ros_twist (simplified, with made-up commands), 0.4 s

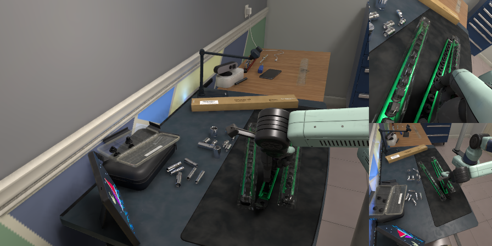R 119 -422 30, 0 -1 -100, -96 29 0, 31, tips 15 22 122, 15 91 127, 6 43 74, -10 40 66, -22 39 60. Camera 813 -528 561, -87 -16 -47, -15 99 -5

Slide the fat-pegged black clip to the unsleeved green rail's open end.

twist: {linear: {x: 0.000, y: 0.000, z: 0.000}, angular: {x: 0.00, y: 0.00, z: 0.00}}
gripper: {position: 0.086}
thumb: {thumb_x: -0.001, thumb_y: -0.009, thumb_z: 0.000}
index: {index_x: 0.003, index_y: 0.006, index_z: -0.004}
middle: {middle_x: 0.000, middle_y: 0.000, middle_z: 0.000}
ring: {ring_x: 0.000, ring_y: 0.000, ring_z: 0.000}
little: {little_x: 0.000, little_y: 0.000, little_z: 0.000}
